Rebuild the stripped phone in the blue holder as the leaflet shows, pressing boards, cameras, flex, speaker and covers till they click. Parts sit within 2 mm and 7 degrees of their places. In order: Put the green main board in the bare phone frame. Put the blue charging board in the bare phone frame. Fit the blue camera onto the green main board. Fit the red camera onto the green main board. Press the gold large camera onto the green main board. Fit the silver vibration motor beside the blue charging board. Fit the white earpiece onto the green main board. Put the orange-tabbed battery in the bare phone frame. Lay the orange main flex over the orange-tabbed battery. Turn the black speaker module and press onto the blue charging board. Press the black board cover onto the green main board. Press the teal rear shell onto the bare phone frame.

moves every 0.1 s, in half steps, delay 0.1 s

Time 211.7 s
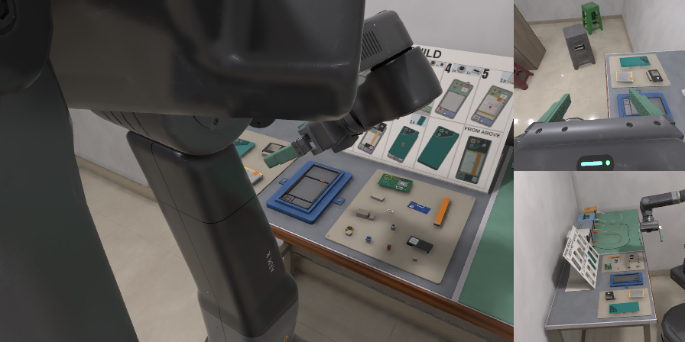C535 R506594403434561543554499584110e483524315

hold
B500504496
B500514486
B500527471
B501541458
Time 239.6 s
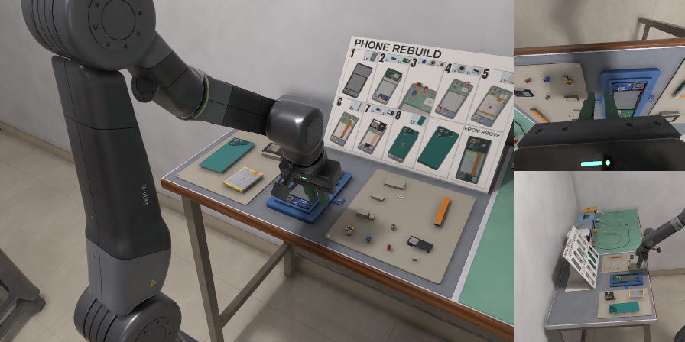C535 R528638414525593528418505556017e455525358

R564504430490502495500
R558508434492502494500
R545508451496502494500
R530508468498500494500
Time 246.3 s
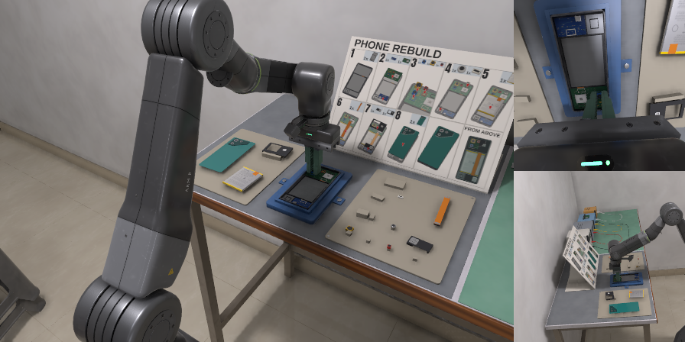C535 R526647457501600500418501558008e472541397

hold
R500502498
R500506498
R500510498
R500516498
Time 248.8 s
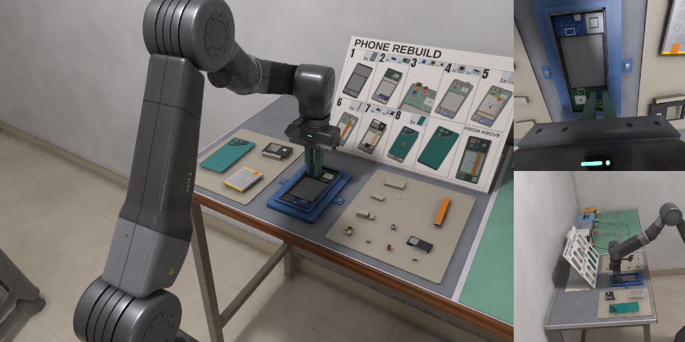C535 R526646457501600500418500558011e472540396

R505476484519494489505
R510478469525494484500
R517478455529492480500
R526480434529492476500
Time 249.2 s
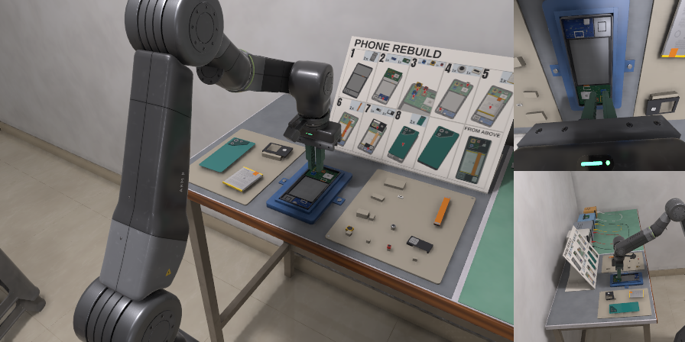C535 R528641452509598515416500554016e467534384

R531480418525494474500
R536482406515494479500
R540486397505496484500
R542492393497498488500
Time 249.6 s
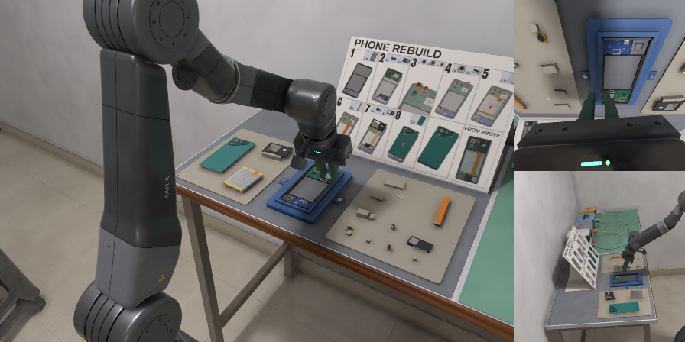C535 R535637434524592530414506550016e463528369

R542496393493498490500
R542500393490500495500
R542504393488502497500
R540508395488502497500
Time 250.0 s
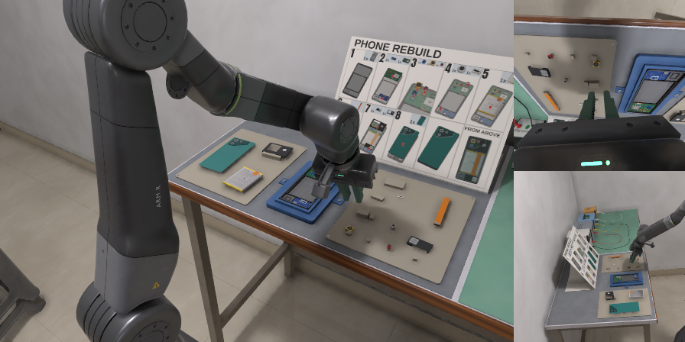C535 R544637412529592526414513549016e463526361

R538510402490500495500
R531512422492500492500
R521512449496500492500
R509508475498500494500
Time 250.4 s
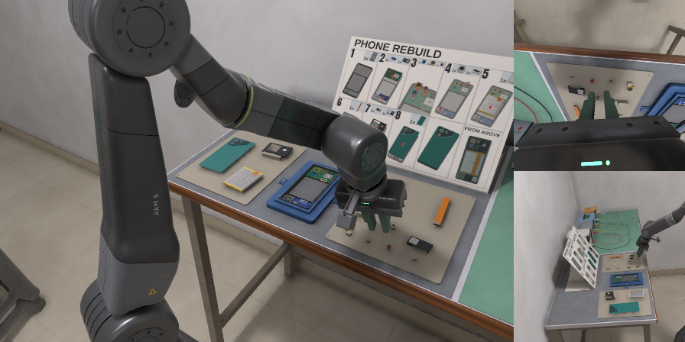C535 R552639393533592521415519548016e465526358

R502502492
hold
hold
hold
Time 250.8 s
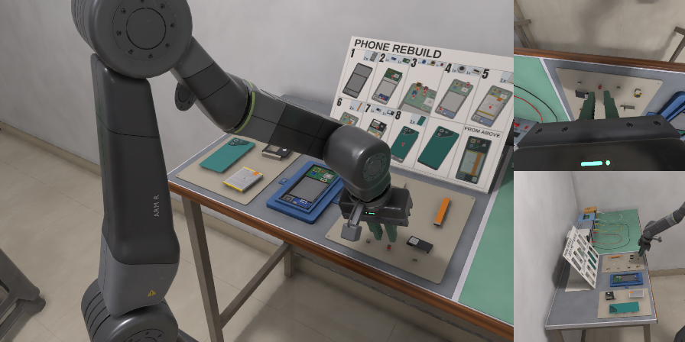C535 R552640391534592520415521548016e465526358

hold
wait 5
R500504502494500508500
R502510502489498517500
R506514504485498523500
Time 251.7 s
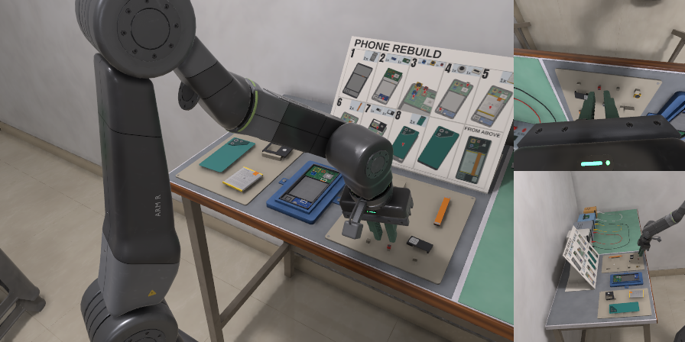C535 R553641392529594517414518547016e468527360

R506514504483498525500
R508516506484496527500
R506516504484496527500
R504514502485498525500
